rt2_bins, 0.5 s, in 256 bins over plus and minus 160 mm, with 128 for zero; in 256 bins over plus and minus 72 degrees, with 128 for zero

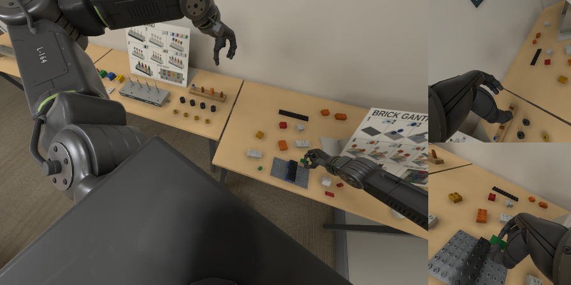R 507 -127 850, -17 28 -95, 96 24 -10, 5, tips 14 26 91, 15 50 92, 5 38 53, -8 36 47, -19 35 43. L 511 310 1125, 0 0 -100, -98 18 0, 45, tips 12 -10 104, 20 -68 105, 5 -68 105, -8 -34 55, -18 -33 50. Base. Camera 105 41 1416, 38 29 -88, 61 -79 0

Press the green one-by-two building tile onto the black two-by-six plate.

0 126 137 114 129 128 130 255 128 127 128 128 129 128 128 128 130 128 127 129 129 128 129 128 128 128 128 128 128 113 128 128 128 128 128 128 128 128 128 128 128 128 128 128 128 128 128 128
